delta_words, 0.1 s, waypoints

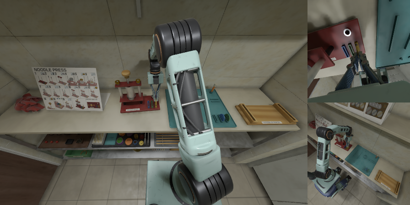R 15 530 498, 3 96 -26, 99 0 11, 4. Base. Camera 616, 0 76 65, 100 0 0

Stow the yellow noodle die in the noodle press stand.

R down 9 near 1 cw 1 close 4 B500501500
